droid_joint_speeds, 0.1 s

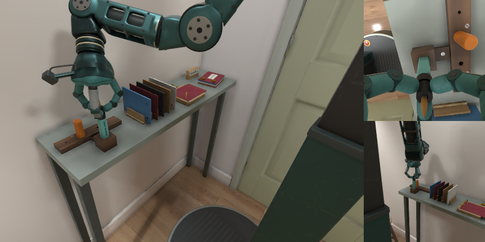R joints -36 23 76 39 -111 78, 365 289 116, 0 0 -100, 86 -52 0, 16, tips 0 -16 137, 15 8 137, -14 8 137. Torso joints 830. Base. Camera -99 470 412, 56 -61 -55, -70 -71 8

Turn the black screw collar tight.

[0.06, -0.41, 0.56, 0.03, 1.12, 1.64, 0.93, 0.000, -0.044, 0.001, -0.024, -0.008, 0.000, -0.035, 0.022, -0.009, 0.000, 0.000, 0.000, 0.00]
